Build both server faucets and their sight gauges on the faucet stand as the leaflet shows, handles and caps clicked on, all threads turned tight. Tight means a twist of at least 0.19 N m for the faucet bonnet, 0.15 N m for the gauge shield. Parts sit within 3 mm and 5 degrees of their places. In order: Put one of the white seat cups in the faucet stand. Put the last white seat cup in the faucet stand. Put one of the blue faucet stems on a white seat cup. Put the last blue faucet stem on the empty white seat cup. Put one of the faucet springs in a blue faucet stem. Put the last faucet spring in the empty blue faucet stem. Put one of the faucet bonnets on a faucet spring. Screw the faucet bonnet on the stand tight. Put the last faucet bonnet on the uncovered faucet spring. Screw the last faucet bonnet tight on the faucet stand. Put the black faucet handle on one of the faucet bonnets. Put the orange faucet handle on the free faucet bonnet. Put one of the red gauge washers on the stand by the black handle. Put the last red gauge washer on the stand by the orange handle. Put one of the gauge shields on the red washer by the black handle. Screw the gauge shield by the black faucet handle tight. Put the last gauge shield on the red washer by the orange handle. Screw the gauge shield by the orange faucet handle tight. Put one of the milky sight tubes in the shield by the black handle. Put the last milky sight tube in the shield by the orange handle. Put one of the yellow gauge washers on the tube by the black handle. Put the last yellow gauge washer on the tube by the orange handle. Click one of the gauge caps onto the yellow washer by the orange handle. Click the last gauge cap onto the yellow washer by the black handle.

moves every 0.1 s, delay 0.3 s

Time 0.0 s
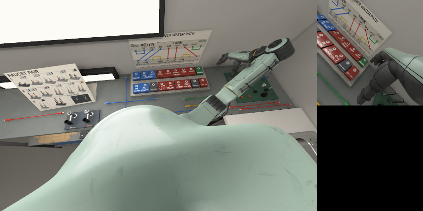C565 R613632369500600500468500595115t519487648i527625649m505626650r484626645e567615297

hold
Rm500498500
Ri497500500m500477498r500488501
Ri495500500m501448482r500451492
Ri493500499m502437455r502430465
Rm502455450r503442438
Rm502481466r503474446
Rm501496487
Rm500499492r500500492
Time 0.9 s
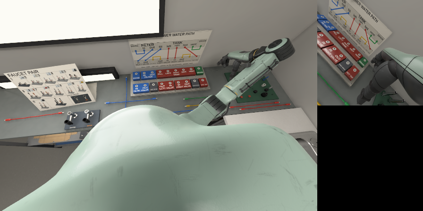C565 R613632369500600500468500595091t519487648i522623649m506571629r483574634e567615297

Ri500501500m500500494
R498493500t500503501i500497500
R494482499t500507501i500493500
R483479498503499501500t500510501i500491500
R468485496508498503500t500511500i500491500
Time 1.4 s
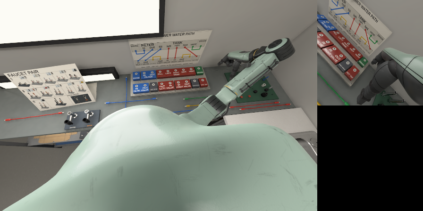C565 R613632369500600500468500595081t520487647i520621650m508553591r486548580e567615297

R454493494511498505500t500510500i500490500
R444499493513497506500t500510500i500490500
R440501493514496507500t500510500i500490500
R440501493513496507500t500511500i500490500
R444502494512497507500t500511500i500489500
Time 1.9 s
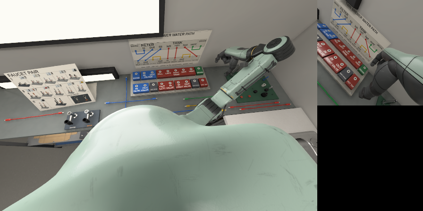C565 R599624369497599510466489593060t520501649i520607650m508553590r486548580e563622294

R449502495511497506500t500510500i500489500
R455502495510497505500t500510500i500489500
R461501495509498505500t500510500i500495500
R466501496508498505500t500510500i500495500
R472501497507498504500t500504499i500492499m500500499r500500499
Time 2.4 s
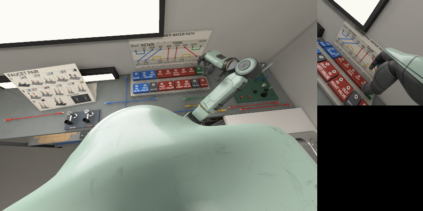C565 R568624367486593533463464586035t520517649i520590650m508553590r486548580e545642284

R482501498t501519495i503476494m500500497r500500497
R492501499501499501500t500501500i500501500m500500501r500500499
Rt500504500i500499500m500500501
Rt499493502i498512502m500500502r500500502
Ri499506501r500500501
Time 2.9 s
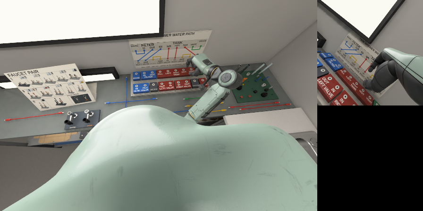C565 R551624365480587545463451579012t520532647i521574649m508553588r486548579e534650277

B500500499
B500500496
B500500492
B500500488
B500500484
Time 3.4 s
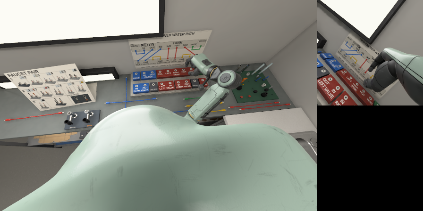C565 R551624365479587545463450579017t519531648i520581650m508553590r486548580e534650277

B500500481
B500500477
B500500473
R501500500 B500500470
B500500467
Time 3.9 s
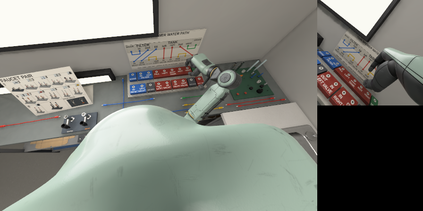C565 R551624365479587545463450579017t519531648i520582650m508553590r486548580e534650277

B500500463
B500500460
B500500457
B500500454
B500500451
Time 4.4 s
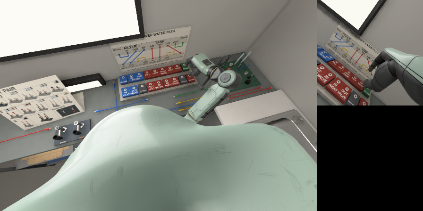C565 R551624365479587545463450579017t519531648i520582650m508553590r486548580e534650277

B500500448
B500500445
B500500443
B500500441
R500500499 B500500440
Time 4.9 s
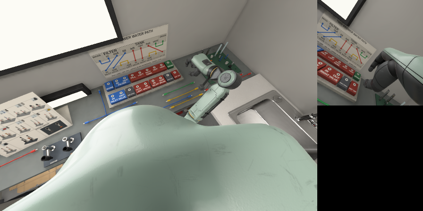C565 R551624365479587545463450579017t519531648i520582650m508553590r486548580e534650277

B500500438
B500500435
B500500434
R501500500 B500500433
B500500431
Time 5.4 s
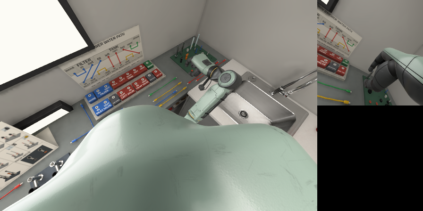C565 R551624365479587545463450579017t519531648i520582650m508553590r486548580e534650277

B500500430
B500500430
B500500430
B500500430
B500500429
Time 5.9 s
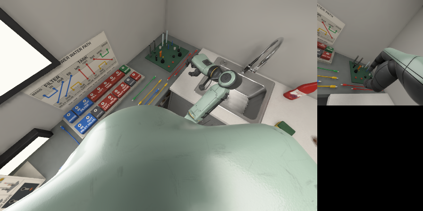C565 R551624365479587545463450579017t519531648i520582650m508553590r486548580e534650277

B500500429
B500500429
B500500429
B500500430
B500500432
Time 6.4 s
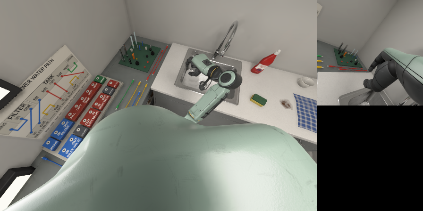C565 R551624365479587545463450579017t519531648i520582650m508553590r486548580e534650277

B500500433
B500500434
B500500435
B500500438
B500500439
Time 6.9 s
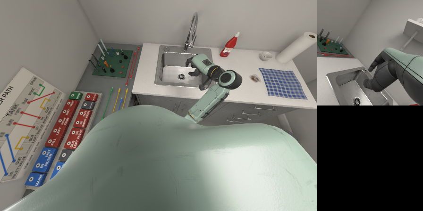C565 R551624365479587545463450579017t519531648i520582650m508553590r486548580e534650277

B500500441
R499500500 B500500443
B500500446
B500500449
B500500451
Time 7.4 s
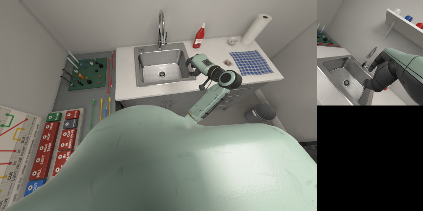C565 R551624365479587545463450579017t519531648i520582650m508553590r486548580e534650277

B500500454
B500500457
B500500460
R499499500 B500500463
B500500467
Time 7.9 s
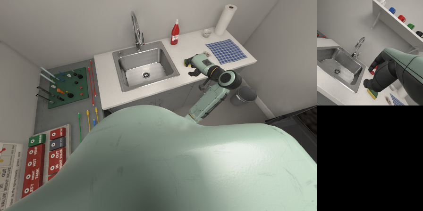C565 R551624365479587545463450579017t519531648i520582650m508553590r486548580e534650277

B500500471
B500500474
B500500477
B500500481
B500500485
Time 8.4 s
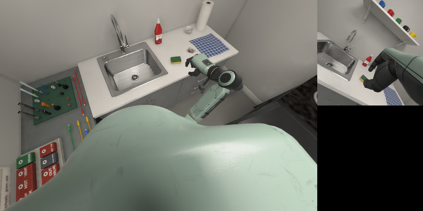C565 R551624365479587545463450579017t519531648i520582650m508553590r486548580e534650277

R499500500 B500500488
B500500492
hold
B501500501
B503500508
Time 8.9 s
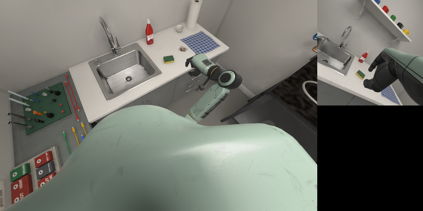C565 R551624365479587545463450579017t519531648i520582650m508553590r486548580e534650277

B506500516
B509500524
R498501502 B512500531
B515501538
B517501544
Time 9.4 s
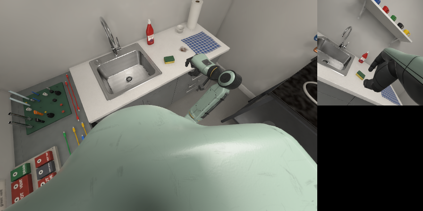C565 R551624365479587545463450578017t519531648i520582650m508553590r486548580e533650277

B520501548
R499500500 B522501552
B523501558
B524501562
R499499500 B525502564
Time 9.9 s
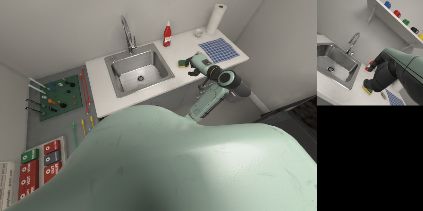C565 R551624365479587545463450579017t519531648i520582650m508553590r486548580e533650277

B526502565
R499500500 B527502565
B527502565
B526502564
B525502562
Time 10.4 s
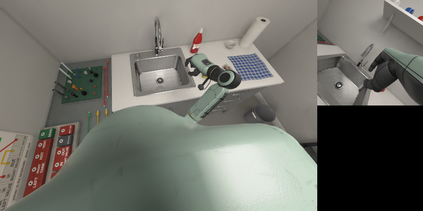C565 R550624365479587545463450579017t519531648i520582650m508553590r486548580e533650277

B524502560
B522501556
B521501551
B519501547
B517501542
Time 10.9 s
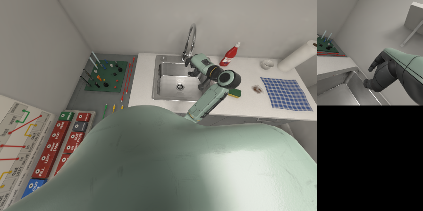C565 R550624365479587545463451579017t519531648i520582650m508553590r486548580e533650277

B514501535
B511501529
R501499499 B508501522
B505501514
R502500499 B502501506
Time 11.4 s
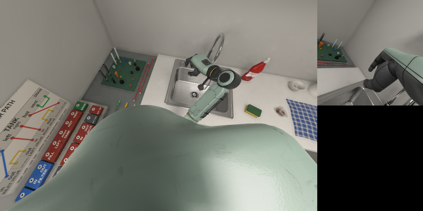C566 R550624365479587545463451579017t519531648i520582650m508553590r486548580e534650276

B501501506
B500501513
B500501524
R498500500 B500501534
B500501543
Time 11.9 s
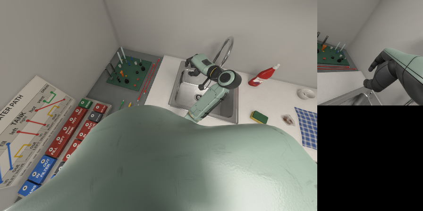C565 R551624365479587545463451579017t519531648i520582650m508553590r486548580e534650277

R498500500 B500501550
B500501555
B499501559
B499501562
B500501563
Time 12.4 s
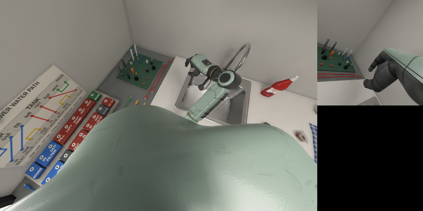C565 R551624365479587545463450579017t519531648i520582650m508553590r486548580e534650277

B500501561
B499501557
B499501553
B500501547
B500501539
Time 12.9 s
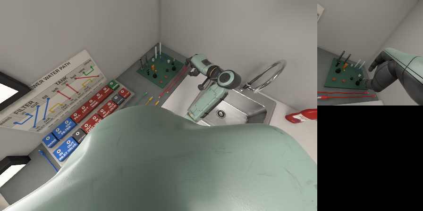C565 R550624365479587545463451579017t519531648i520582650m508553590r486548580e534650277

B499501530
B499501520
R502499499 B499501510
hold
hold
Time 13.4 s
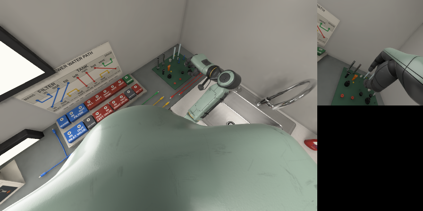C566 R551624365479587545463451579017t519531648i520582650m508553590r486548580e534650276

hold
hold
R503499511498500499500 B500500500
R508498524496500498500
R512497535494500497500
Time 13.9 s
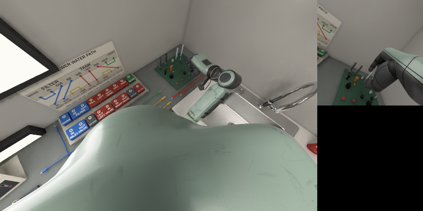C565 R551624365479587545463450579017t519531648i520582650m508553590r486548580e534650277

R514498543492501496500
R517497549491501495500
R518495553490501495500
R517495551490501494500
R516497548491501494500
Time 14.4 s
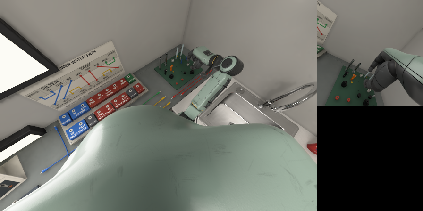C565 R556624379482591536461460583017t519531648i520582650m508553590r486548580e540642289

R515498544492501495500
R514497540492501495500
R513497536493501495500
R512498532494501495500
R511499529494501495500
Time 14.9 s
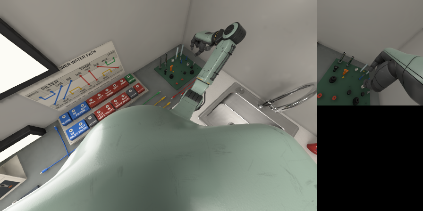C565 R566623405490598518459480589017t519531648i520582650m508553590r486548580e547620312

R509499526494501496500
R508499523495501496500
R506499517497501497500
R504499508499501498500
hold
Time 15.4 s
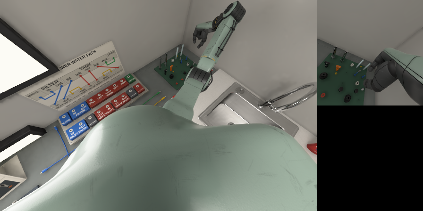C565 R572622422497600503459496591017t519531648i520582650m508553590r486548580e549597326

hold
R500500500
R502497499
R507489494501501499500
R513480488501502498500
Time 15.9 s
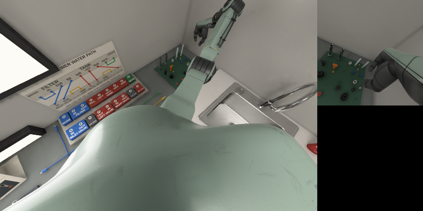C565 R574622426500600500460500592017t519531648i520582650m508553590r486548580e549589330

R518473483501503498500
R522467479502503497500
R527464475502504496500
R530462473502504496500
R532461471502505496500
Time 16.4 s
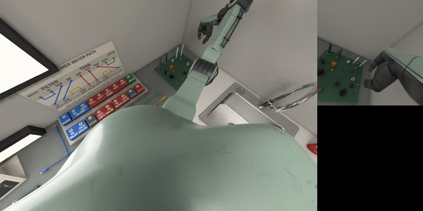C565 R580614421503600501462500593017t519531648i520582650m508553590r486548580e552590327

R533463469502505496500
R535465468502505495500
R537468467502506495500
R538472465502506495500
R538476465502506494500
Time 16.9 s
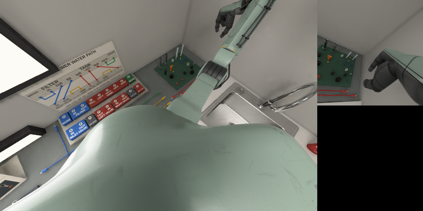C565 R596593406511599506470497595017t519531648i520582650m508553590r486548580e561588322

R538480465502506494500
R536486467502506495500
R533491469502505495500
R530496472501505495500
R527499476501505495500
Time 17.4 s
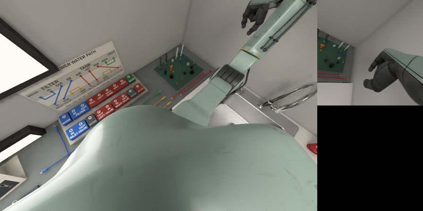C565 R618579387522597509481495598017t519531648i520582650m508553590r486548580e572585313

R523501479501504496500
R519502482501503497500
R514503487501502497500
R507502493
hold
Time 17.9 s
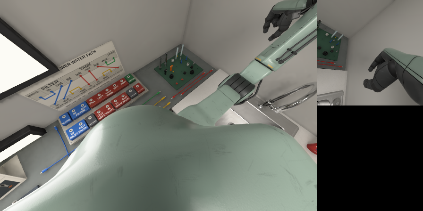C565 R634576372531594510490493599017t519531648i520582650m508553590r486548580e578587303

hold
hold
hold
B500500498
B500500492
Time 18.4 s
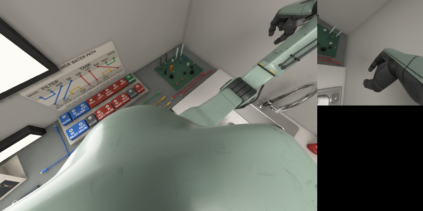C565 R638577368534594510491493599017t519531648i520582650m508553590r486548580e580589301

B500500481
R501499499 B500500469
B500500459
R502500498 B500500451
B500500445
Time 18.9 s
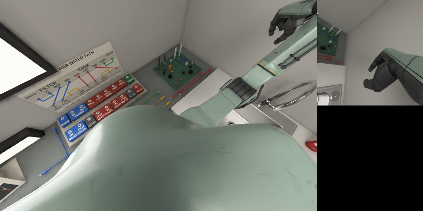C566 R638577369534593510491493599017t519531648i520582650m508553590r486548580e580589301

R500500499 B500500441
R500500499500501500500 B500500439
B501500440
B501500442
B500500446
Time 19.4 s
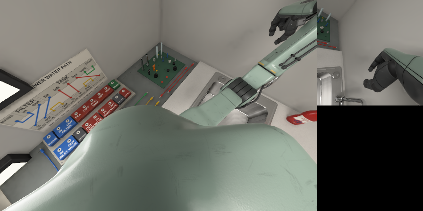C565 R638577368534594510491493599017t519531648i520582650m508553590r486548580e580588301

B500500453
R499499500 B500500462
B500500472
R498499501 B500500483
R497500502 B502500494
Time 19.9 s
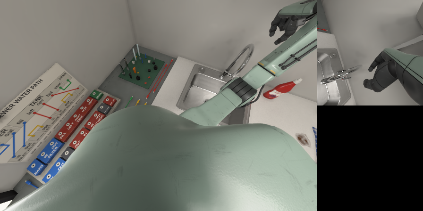C565 R638577368534594510492493599017t519531648i520582650m508553590r486548580e580589301

B510500499
B523500500
R498500503499499500500 B534500499
B537500498
R499501504 B531500498
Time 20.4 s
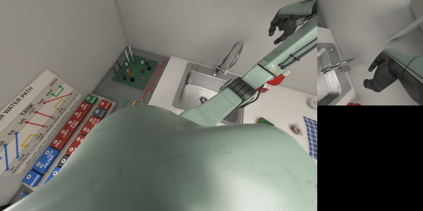C565 R638577369534594510492492599017t519531648i520582650m508553590r486548580e579589302

B518500498
B505500500
B499500507
B499500515
B500500523
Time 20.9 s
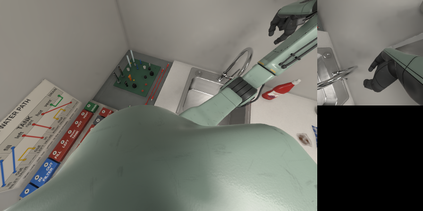C566 R638577368534594509491494599017t519531648i520582650m508553590r486548580e580588299

R496502507 B500500529
R497501504 B500500534
B500500538
R500498497 B500500543
B500500548
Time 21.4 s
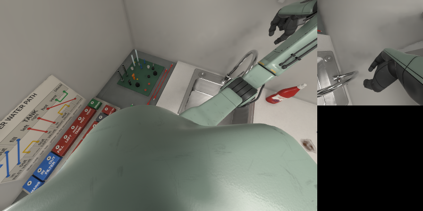C566 R638577368534594509491493599017t519531648i520582650m508553590r486548580e580588300

B500500553
B500500557
B500500560
B500500562
R499499499 B499500565
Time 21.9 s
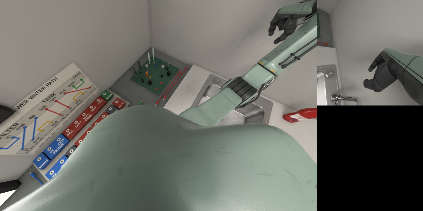C565 R638577369534594509491493599017t519531648i520582650m508553590r486548580e580588301

B499500567
B500500568
B500500568
B500500567
B500500566
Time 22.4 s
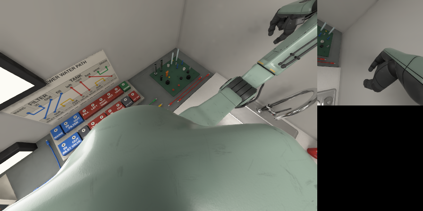C565 R638577369534594509491493599017t519531648i520582650m508553590r486548580e579588301

B500500565
B500500564
B500500561
B500500557
B500500552
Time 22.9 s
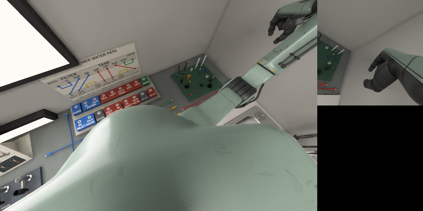C565 R638577369534594509491493599017t519531648i520582650m508553590r486548580e579588301

B500500548
B499500544
R500500499 B499500539
B500500533
R501500499 B500500526
